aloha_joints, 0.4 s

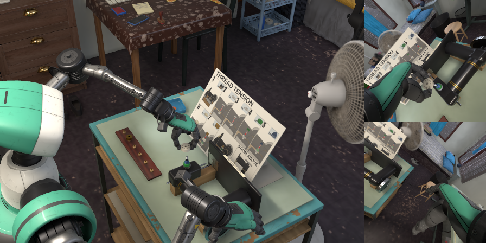R joints 14 82 37 111 86 -98 16, 407 -437 349, 0 0 -100, 100 0 0, 96, tips 15 -12 123, 21 106 124, 4 106 125, -13 107 122, -28 104 102. L joints 116 32 -99 102 75 -65 57, 538 5 215, 0 0 -100, -94 34 0, 24, tips 15 -28 124, 24 -68 126, 6 -66 125, -10 -43 56, -22 -42 51. Torso joints 237. Base. Camera -6 -906 1222, 38 66 -65, 87 -50 0
[2.030, 0.555, -1.728, 1.782, 1.318, -1.134, 0.988, 0.25, 0.015, -0.028, 0.124, 0.024, -0.068, 0.126, 0.006, -0.066, 0.125, -0.010, -0.043, 0.056, -0.022, -0.042, 0.051, 0.244, 1.436, 0.650, 1.933, 1.501, -1.717, 0.281, 1.00, 0.015, -0.012, 0.123, 0.021, 0.106, 0.124, 0.004, 0.106, 0.125, -0.013, 0.107, 0.122, -0.028, 0.104, 0.102, 0.237, 0.000, 0.000, 0.000]

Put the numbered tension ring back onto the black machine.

[2.018, 0.532, -1.729, 1.767, 1.300, -1.125, 1.002, 0.10, 0.017, -0.042, 0.121, 0.023, -0.060, 0.124, 0.006, -0.061, 0.123, -0.010, -0.043, 0.056, -0.021, -0.041, 0.052, 0.245, 1.436, 0.650, 1.932, 1.501, -1.717, 0.281, 1.00, 0.015, -0.012, 0.123, 0.021, 0.106, 0.124, 0.004, 0.106, 0.125, -0.013, 0.107, 0.122, -0.028, 0.104, 0.102, 0.237, 0.000, 0.000, 0.000]
